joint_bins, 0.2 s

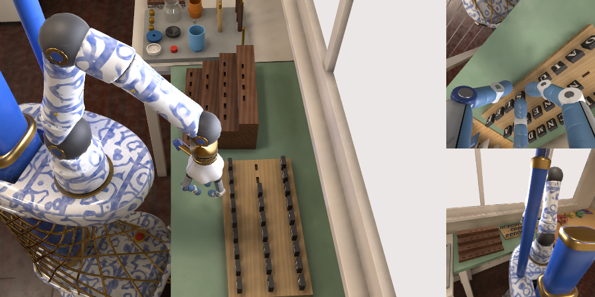R joints 1 9 8 126 -2 45 -30, 399 43 171, 0 0 -100, 78 63 0, 20, tips 0 -21 145, 14 8 144, -14 8 144. Torso joints 519. Base. Camera 638 -535 1218, -19 55 -81, 94 33 1

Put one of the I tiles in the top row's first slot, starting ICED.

118 139 129 121 125 124 155 53 128 128 128 128 128 128 128 128 128 128 128 128 128
